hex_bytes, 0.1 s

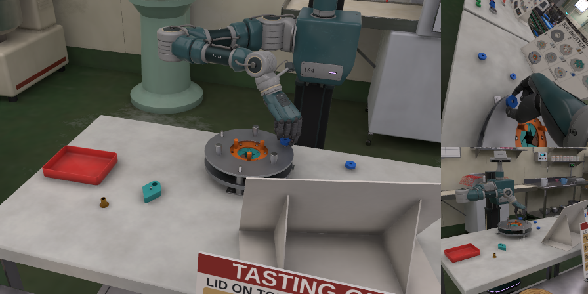R 198 624 1065, 0 100 -1, 64 -1 -77, 15, tips 15 25 124, 16 68 126, 6 43 73, -10 40 65, -22 39 59. Base. Camera 718, 1 52 85, 100 -2 0

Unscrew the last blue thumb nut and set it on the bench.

800800800800800800FF28018137F08037EB7F0800800800800800800800800800800800800
